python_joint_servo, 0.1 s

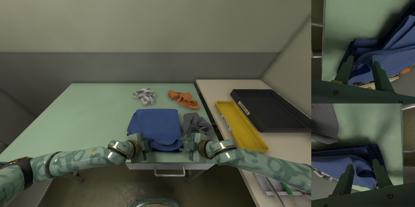R joints 31 58 -64 135 42 -62 9, 369 -136 865, 46 45 -76, -89 21 -42, 40. L joints 41 38 -76 129 39 -79 25, 371 36 861, 47 -44 -77, 88 21 42, 40. Torso joints 339. Base. Head 0 45. Camera 147 0 1378, 71 0 -71, 0 -100 0
right.servo_j([0.544, 1.005, -1.119, 2.348, 0.727, -1.086, 0.155])
right.gripper.move(0.040)
left.servo_j([0.713, 0.660, -1.331, 2.254, 0.674, -1.384, 0.431])
left.gripper.move(0.040)
torso.move(0.339)
base.move(0.000, 0.000, 0.000)
head.move(0.000, 0.785)

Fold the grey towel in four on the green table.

right.servo_j([0.535, 1.048, -1.109, 2.382, 0.737, -1.081, 0.169])
left.servo_j([0.715, 0.691, -1.323, 2.294, 0.700, -1.399, 0.440])
